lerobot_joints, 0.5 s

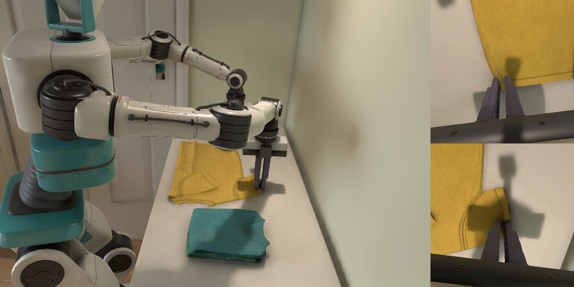R joints 83 15 -97 63 -92 79 -20, 562 -95 15, 0 0 -100, 93 -36 0, 9. L joints 90 23 -111 61 101 -72 -75, 586 191 15, 0 1 -100, -93 36 0, 10. Torso joints 308. Base. Camera 88 -909 630, 32 83 -45, 94 -34 5
{"right_j1.pos": 82.9, "right_j2.pos": 14.9, "right_j3.pos": -97.3, "right_j4.pos": 62.8, "right_j5.pos": -92.1, "right_j6.pos": 78.7, "right_j7.pos": -20.3, "right_grip.pos": 7, "left_j1.pos": 90.0, "left_j2.pos": 22.5, "left_j3.pos": -111.3, "left_j4.pos": 60.5, "left_j5.pos": 100.5, "left_j6.pos": -71.6, "left_j7.pos": -74.5, "left_grip.pos": 8, "t1.pos": 307.6, "forward.pos": 0.0, "left.pos": 0.0, "turn_left.pos": 0.0}

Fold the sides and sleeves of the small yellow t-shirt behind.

{"right_j1.pos": 83.4, "right_j2.pos": 15.1, "right_j3.pos": -98.8, "right_j4.pos": 64.0, "right_j5.pos": -90.9, "right_j6.pos": 78.1, "right_j7.pos": -18.9, "right_grip.pos": 4, "left_j1.pos": 90.7, "left_j2.pos": 23.2, "left_j3.pos": -113.0, "left_j4.pos": 62.0, "left_j5.pos": 101.5, "left_j6.pos": -70.6, "left_j7.pos": -74.2, "left_grip.pos": 5, "t1.pos": 307.6, "forward.pos": 0.0, "left.pos": 0.0, "turn_left.pos": 0.0}
